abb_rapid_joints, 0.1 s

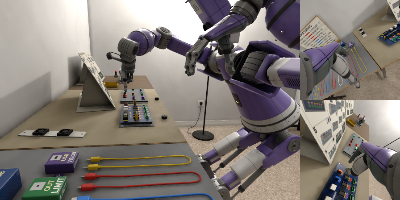R joints 149 8 -116 74 -81 108 -34, 576 -96 118, 1 0 -100, -1 -100 0, 11, tips 15 28 124, 15 65 126, 6 44 74, -10 40 66. L joints 148 97 -62 127 100 -100 31, 348 367 259, 0 0 -100, -100 0 0, 96, tips 15 12 123, 21 -106 124, 4 -106 125, -13 -107 122. Torso joints 281. Base. Camera 567 865 317, -11 -96 -26, -99 11 1
T_ROB_R: MoveAbsJ [149.4,8.4,-116.4,73.6,-80.8,107.8,-34.4], vmax, fine, tool0;
T_ROB_R: g_MoveTo 11.1;
T_ROB_R: Set_thumb [15.4,28.4,124.3];
T_ROB_R: Set_index [14.9,65.1,125.6];
T_ROB_R: Set_middle [6.1,43.7,74.0];
T_ROB_R: Set_ring [-10.1,40.2,65.8];
T_ROB_L: MoveAbsJ [147.9,97.2,-61.5,127.3,100.1,-100.1,31.3], vmax, fine, tool0;
T_ROB_L: g_MoveTo 96.0;
T_ROB_L: Set_thumb [15.1,12.3,123.0];
T_ROB_L: Set_index [21.1,-105.7,124.2];
T_ROB_L: Set_middle [3.9,-106.4,125.1];
T_ROB_L: Set_ring [-12.5,-106.9,121.5];
Set_torso [281.2];
Set_base [0.0,0.0,0.0];

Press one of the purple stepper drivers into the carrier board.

T_ROB_R: MoveAbsJ [149.6,8.9,-116.3,74.3,-80.8,107.8,-34.1], vmax, fine, tool0;
T_ROB_R: Set_index [14.4,65.5,125.3];
T_ROB_R: Set_middle [6.0,43.6,73.8];
T_ROB_R: Set_ring [-10.1,39.9,65.3];
T_ROB_L: MoveAbsJ [148.1,97.1,-61.2,127.6,100.3,-100.4,31.7], vmax, fine, tool0;
T_ROB_L: Set_thumb [15.1,12.0,123.1];
T_ROB_L: Set_middle [4.0,-106.5,125.0];
Set_base [-3.1,-3.1,0.0];
